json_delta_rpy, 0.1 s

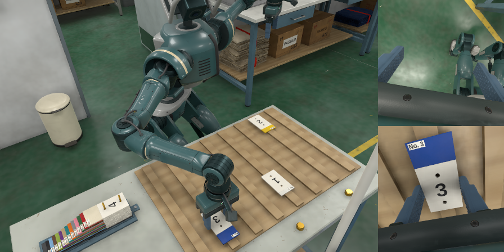R 413 -564 828, -1 -1 -100, -50 -87 2, 55. L 273 359 1014, 0 1 -100, 1 -100 -1, 110. Base. Camera 609 -1002 1570, -40 66 -63, 88 48 -6

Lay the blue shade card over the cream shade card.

{"right": {"position": {"x": -0.7, "y": -0.9, "z": 10.2}, "rotation": {"roll": 0.0, "pitch": 0.0, "yaw": -2.3}, "grip": 0.41}}
